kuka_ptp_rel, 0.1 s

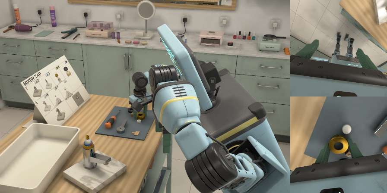R joints 116 110 -92 117 89 -86 -104, 295 -563 886, 1 0 -100, 93 37 1, 51. L joints 161 41 -81 112 -44 109 -98, 324 168 1212, 0 0 -100, 0 -100 0, 110. Torso joints 382. Base. Camera 516 1082 1825, -13 -89 -45, -99 16 -1

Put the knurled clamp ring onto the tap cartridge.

R: PTP_REL {A1 0.27, A2 -0.06, A3 1.87, A4 0.12, A5 0.90, A6 -1.94, A7 -0.31}
R: GRIP(40.9)
